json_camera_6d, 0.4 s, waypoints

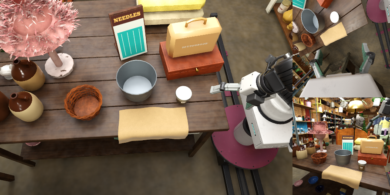R 279 4 745, -28 25 93, 91 37 18, 120. Camera 1041, -1 -45 -89
{"arm": {"position": [0.279, 0.004, 0.745], "rotation": [0.297, -0.894, 0.336, 0.913, 0.369, 0.175], "gripper": 0.120}}

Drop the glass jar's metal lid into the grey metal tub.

{"arm": {"position": [0.255, -0.027, 0.851], "rotation": [0.703, -0.518, 0.487, 0.595, 0.804, -0.004], "gripper": 0.116}}
